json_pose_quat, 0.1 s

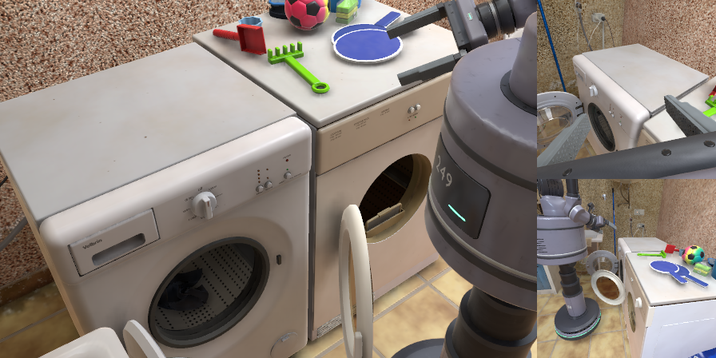R 123 -308 1042, 86 -28 -42, -16 -94 30, 110. Camera 519 522 1481, -13 -77 -63, -98 20 -4
{"arm": {"position": [0.123, -0.308, 1.042], "rotation": [0.174, 0.841, 0.009, 0.512], "gripper": 0.110}}

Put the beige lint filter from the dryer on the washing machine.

{}
